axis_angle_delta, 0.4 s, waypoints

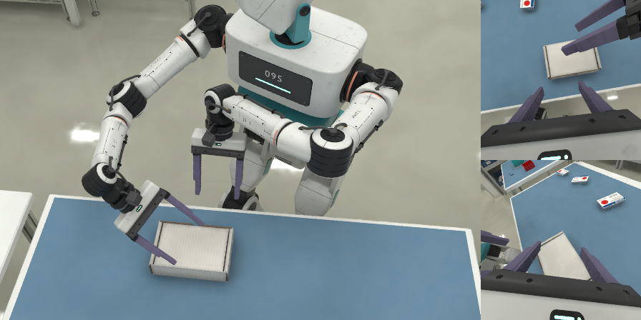R 543 -16 132, -17 71 -69, 93 -12 -35, 102. L 389 -20 149, 35 14 -93, 39 -92 0, 90. Base. Camera 994 422 1270, -51 -32 -80, -52 86 -1

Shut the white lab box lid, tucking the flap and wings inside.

right position: -0.1 -2.1 2.5; rotation: 0.41 0.67 0.61 0.2
left position: -0.1 0.3 0.5; rotation: 0.72 -0.15 0.68 0.3
base: 0.0 0.0 0.0
